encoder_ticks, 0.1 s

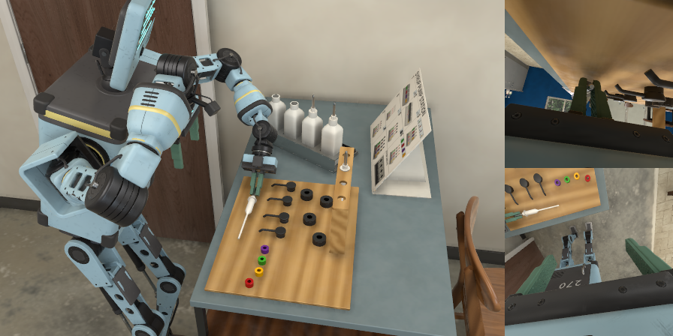R joints 132 41 -68 113 127 -115 85, 318 -181 432, 0 0 -100, 0 -100 0, 110. L joints 88 61 -104 109 -53 35 -77, 394 162 32, -1 -77 -63, 100 -2 1, 8. Torso joints 483. Base. Camera 741 -1183 1172, -20 77 -60, 97 23 -4
3553,2512,1270,3332,3495,739,3011,110,3053,2737,861,3286,1439,2444,1176,8,483,0,0,2048

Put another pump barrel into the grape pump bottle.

3553,2513,1270,3332,3495,739,3011,110,3111,2767,859,3316,1412,2494,1228,0,483,0,0,2048
